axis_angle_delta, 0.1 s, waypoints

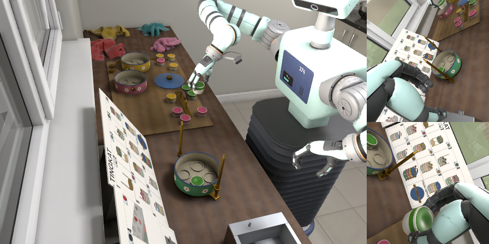R 451 -82 241, 7 -16 -98, 91 42 0, 38, tips 13 12 104, 18 62 105, 4 62 105. L 316 399 274, 6 -6 -100, -70 71 -9, 38, tips 13 -14 104, 18 -65 105, 4 -65 105. Base. Camera 781 778 796, -24 -74 -62, -96 27 5

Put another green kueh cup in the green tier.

right position: 2.3 10.8 2.9; rotation: 0.00 -0.02 -1.00 20.8; gripper: 2.3; thumb: 0.1 1.1 -0.1; index: 0.0 -0.7 -0.1; middle: 0.0 -0.5 -0.1
left position: 0.0 -0.1 0.0; rotation: 0.19 0.28 0.94 0.4; gripper: 3.8; thumb: 0.0 0.0 0.0; index: 0.0 0.0 0.0; middle: 0.0 0.0 0.0
base: 0.0 0.1 0.0
